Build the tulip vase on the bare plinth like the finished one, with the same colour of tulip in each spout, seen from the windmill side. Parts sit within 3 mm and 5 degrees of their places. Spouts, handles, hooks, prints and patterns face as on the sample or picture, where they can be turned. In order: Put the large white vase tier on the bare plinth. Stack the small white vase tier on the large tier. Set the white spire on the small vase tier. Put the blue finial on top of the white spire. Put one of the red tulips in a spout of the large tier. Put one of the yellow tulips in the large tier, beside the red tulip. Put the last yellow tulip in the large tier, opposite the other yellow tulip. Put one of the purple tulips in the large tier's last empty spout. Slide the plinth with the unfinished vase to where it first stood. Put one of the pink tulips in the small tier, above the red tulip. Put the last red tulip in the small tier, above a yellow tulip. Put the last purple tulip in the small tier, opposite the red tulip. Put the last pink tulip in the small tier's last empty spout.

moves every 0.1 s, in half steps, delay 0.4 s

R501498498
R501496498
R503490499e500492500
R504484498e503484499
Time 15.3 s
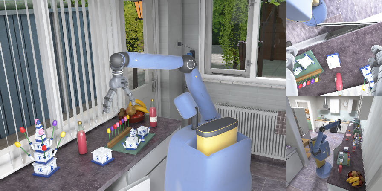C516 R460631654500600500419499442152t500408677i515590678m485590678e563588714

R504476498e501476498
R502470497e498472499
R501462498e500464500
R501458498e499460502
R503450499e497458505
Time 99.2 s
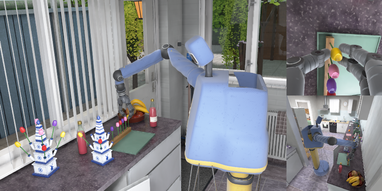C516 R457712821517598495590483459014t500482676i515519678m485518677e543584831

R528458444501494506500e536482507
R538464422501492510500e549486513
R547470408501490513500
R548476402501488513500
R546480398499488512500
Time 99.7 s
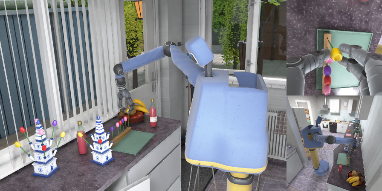C516 R458698818515599495591484461014t500482676i515519678m485518678e548579831

R540480397498488513500e535500509
R534480395498488513500
R528480396500488514500
R522480392500488514500e501494498
R514480392498488513500e489486491
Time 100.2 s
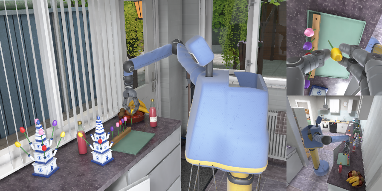C516 R468692798505600498595494468014t500482676i515519678m485518678e561576835

R503480391498488513500e475480483
R493480392500488514500e462476477
R484482393500488514500e453476473
R474482394498488513500e445476468
R465482397498488513500e440476465
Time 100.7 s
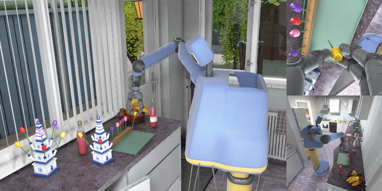C516 R475686767491600499598509480014t500482676i515519678m485518678e563572834

R461482400498488513500e436478460
R457484399500488514500e432480457
R456486401500488514500e432482455
R459490413498490513500e441486456
R464494431498492511500e452494463
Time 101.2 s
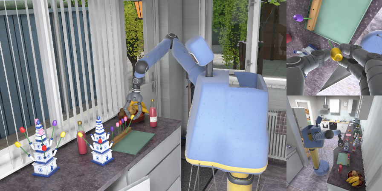C516 R469682740478598498597521491014t500482676i515519678m485518678e547563823

R473502453500494507500
R483506474499498504500
R493504488t500511495
hold
hold
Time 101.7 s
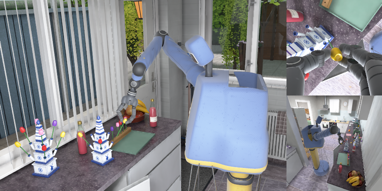C516 R458679717468595496595532500014t500482676i515519678m485518678e529556809

hold
hold
hold
R496504495499498497500
R492512494501498496500
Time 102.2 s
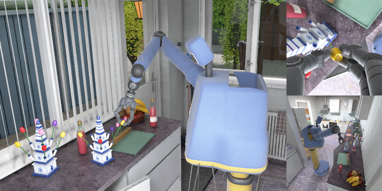C516 R456680714466594496594534500014t500482675i515519678m485518678e526557807

R487518494501500496500
R486518493501500496500
R488518492
R490516493
R491518496
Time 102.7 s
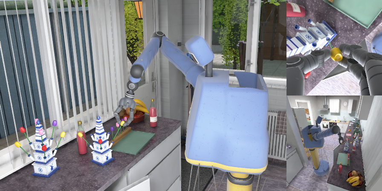C516 R455682714468595495595532501014t500482675i515519678m485518678e524558806

R491520496
R489524495e484518499
R487524494e483516496
R489518495
R493510496
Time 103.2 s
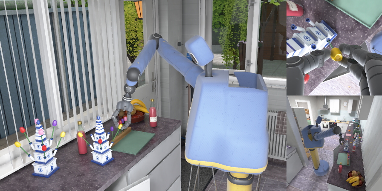C516 R451687713470595495595530501014t500482675i515519678m485518678e519561804

hold
hold
hold
R502498497t500506498i500495498m500495498
R501500496t500499500i500499500m500499500
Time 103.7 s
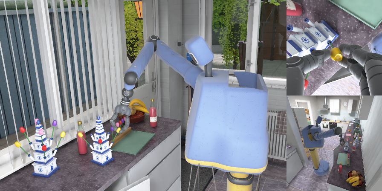C516 R448693712470595495595530501014t500482675i515519678m485518678e515564803

R499498497t500499500i500502500m500502500
R502494497t500498500i500503500m500503500
R507484497t500497500i500504500m500504500
R510474499t500492500i500508500m500509500
R512462503501500498500t500491500i500508500m500510500
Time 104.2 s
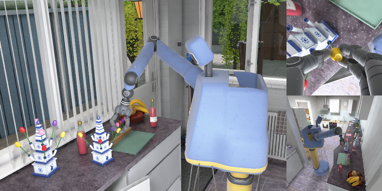C516 R448693712470595495595530501015t500481676i515519678m485518678e514564803

R509458511m500507500
R497468534502500494500t500496500e535492523
R483486558502498489500e533506529
R470506581503496485500e525520531
R461518594502496482500e516526527
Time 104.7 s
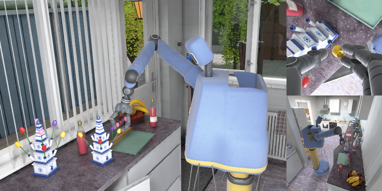C516 R449689713470595496595530501032t500473676i515527678m485527678e518562804

R457524597505496482500
R457526597505496482500
R458526592504496483500e487542516
R460528593506496484500e482552517
R463530584504496486500
